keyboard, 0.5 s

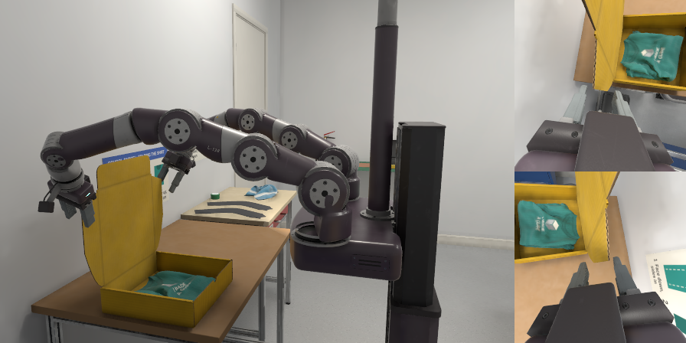R -331 283 1378, -41 82 -40, -91 -31 28, 47. L -454 277 968, -11 82 56, 91 31 -27, 48. Base. Camera 580, 0 16 99, 100 0 0

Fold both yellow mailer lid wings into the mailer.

R> a9 f24 s23 L> d6 f28 w28 x3
